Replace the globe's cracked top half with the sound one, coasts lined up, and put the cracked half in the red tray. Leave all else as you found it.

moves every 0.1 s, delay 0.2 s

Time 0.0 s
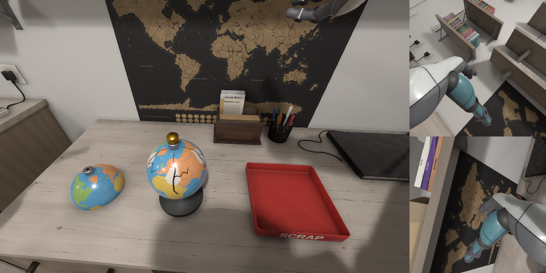C540 R537494353436502577570543557119t521486652i530630654m506630655e651534291 L379534332563490577574538445119t521513652i530370654m506370654e377633197

hold
Li499500500m500502500
Li497500500m500524498
Li494500500m500554482
Li493500499m502565454
Lm503545449
Lm502518465
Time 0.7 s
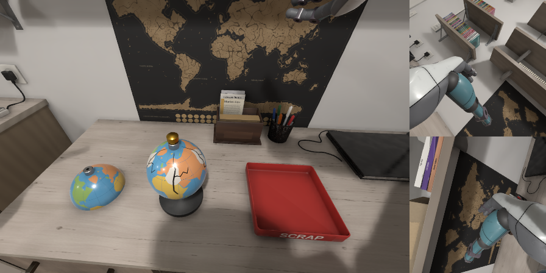C540 R537494353436502577570543557119t521486652i530630654m506630655e651534291 L379534332563490577574538445108t521514652i526370653m505400650e377633198

Lm501505487
Lm500502492
hold
R500500500i499500500m500498500 Lm500500496
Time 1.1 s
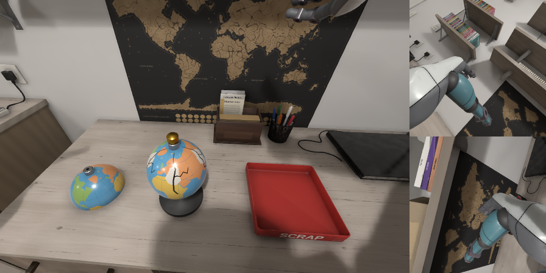C540 R537494353436502577570543557119t521486652i530630654m506630655e651534291 L379534332563490577574538445083t521514652i522374654m508445599e377633198

Ri497500500m500476498
Ri494500500m501446482
Ri493500499m502435454
Rm502454449
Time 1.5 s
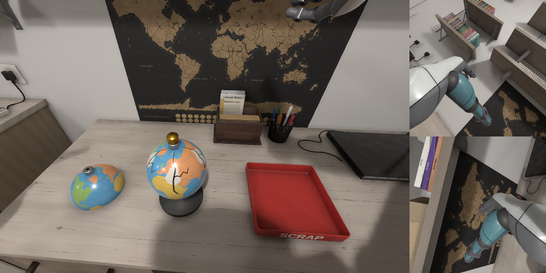C540 R537494353436502577570543557119t521486652i529629654m506622654e651534291 L379534332563490577574538445083t521514652i522374654m508446593e377633198

Rm502481465
hold
Rm500499493
Rm500500495
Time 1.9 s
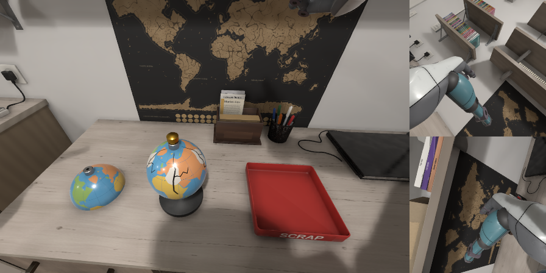C540 R537494353436502577570543557084t521486652i522626654m508555601e651534291 L379534332563490577574538445083t521514652i522374654m508446593e377633198

R500501500m500500496 L500501500
Re502497497 Le502496495
R500501500e503493494 Le504492492
Re504490492 Le505488489
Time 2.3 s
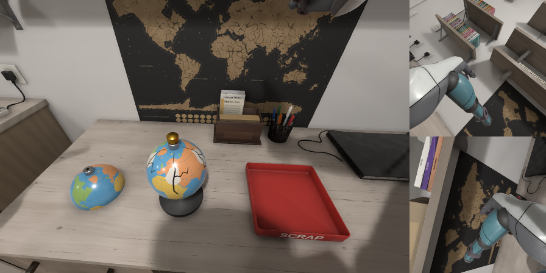C540 R537494353436502577570543557084t521486652i522626654m508554594e651534291 L379534332563490577574538445083t521514652i522374654m508446593e377633197

Re504491492 Le505488488
R500500500e504491493 Le503488490
R500500500e503493495 L500500501e502490492
R500500500e501497498
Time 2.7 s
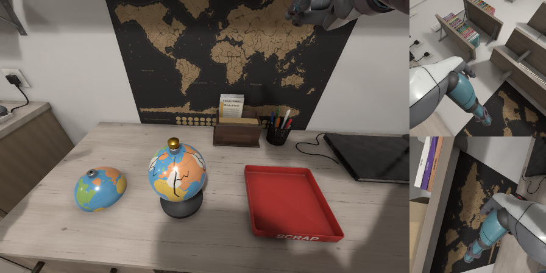C540 R537500355436502577570543557083t521486652i522626654m508554593e652536290 L379540334563490577574538445083t521514652i522374654m508446593e378635195

Re501499499 L500500500
hold
hold
R500500500
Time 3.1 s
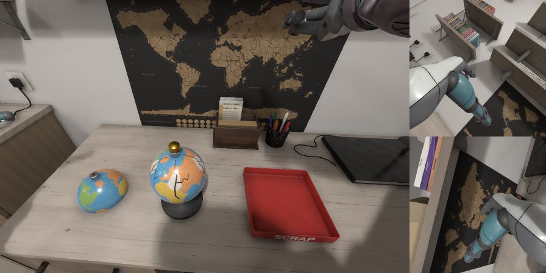C540 R537504356436502577570543557083t521486652i522626654m508554593e653538289 L379544335563490577574538445083t521514652i522374654m508446593e379635194

hold
B496500500
B486500500
B471500500
B457500500
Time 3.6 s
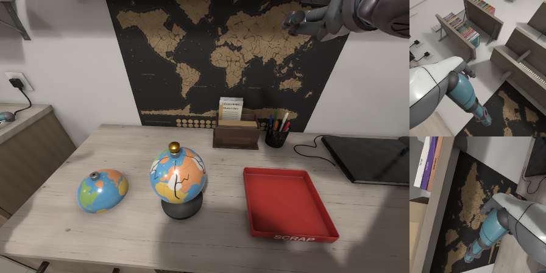C540 R537504356436502577570543557083t521486652i522626654m508554593e653538289 L379544335563490577574538445083t521514652i522374654m508446593e379635193

B447500501
B440500501
B438500501
B439500500
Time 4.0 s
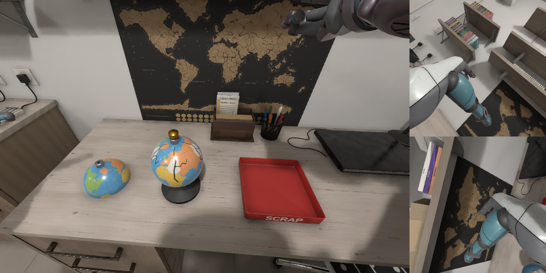C540 R537504356436502577570543557083t521486652i522626654m508554593e653538289 L379544335563490577574538445083t521514652i522374654m508446593e379635193

B444500500
B453500500
B465500500
B479500500
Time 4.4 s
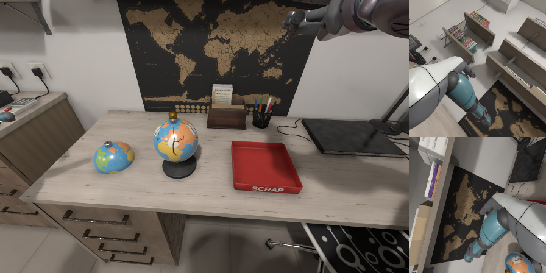C540 R537504356436502577570543557083t521486652i522626654m508554593e653538290 L379544335563490577574538445083t521514652i522374654m508446593e379636194

hold
hold
hold
hold
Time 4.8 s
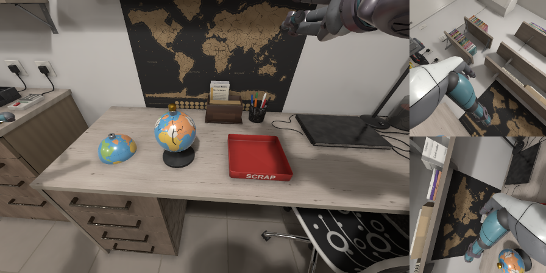C540 R537504356436502577570543557083t521486652i522626654m508554593e653538290 L379544335563490577574538445083t521514652i522374654m508446593e379636195

hold
hold
hold
hold
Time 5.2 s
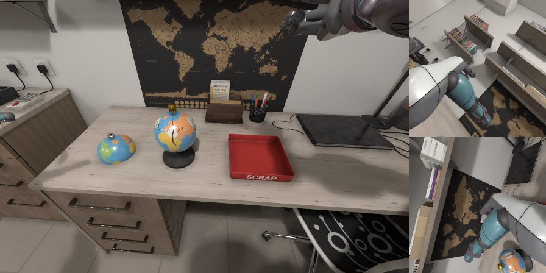C540 R537504356436502577570543557083t521486652i522626654m508554593e653538289 L379544335563490577574538445083t521514652i522374654m508446593e379635194

hold
hold
R499502503497498504500t500501500i500499500 L501500501499501502500t500499500i500501500
R498506507493496509500t500504501i500495500 L502500503499501504500t500496501i500505500
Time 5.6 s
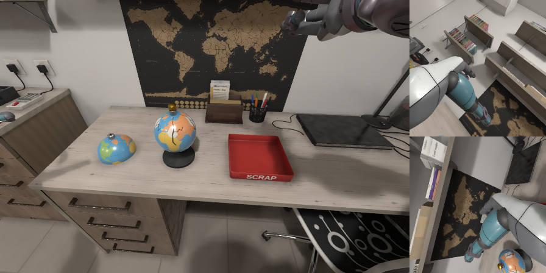C540 R537504356436502577570543557083t521486652i522626654m508554593e653538289 L379544335563490577574538445083t521514652i522374654m508446593e379635193

R497510512488494514500t500507501i500493500 L504500507498502508500t500493501i500507500
R497513514485492518500t500509501i499494499 L506500510497503512500t500491501i500506499
R496514515483490522500t500510500i500494498 L507500512496504516500t500490500i500506498
R495513513481490525500t500510500i500493499 L509500513495505517500t500490500i500507499
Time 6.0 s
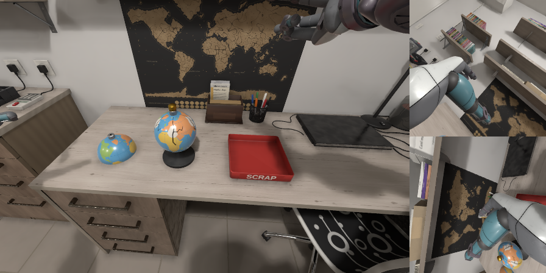C540 R536506358432501573561556556075t522490653i522618656m508554593e654539288 L380544336565495576571542443075t522510653i522382656m508446593e374631192

R495512511481490526500t500510500i500492500 L509499513495505518500t500490500i500508500
R495512509481489527500t500510500i500491500e512505479 L509500514495505518500t500490500i500509500e467458504
R494511508482489527500t500511500i500490500e512505479 L510501514496506519500t500489500i500510500e472461508
R494509506482490528500t500511500i500489500 L510500513496506519500t500489500i500511500e477465512
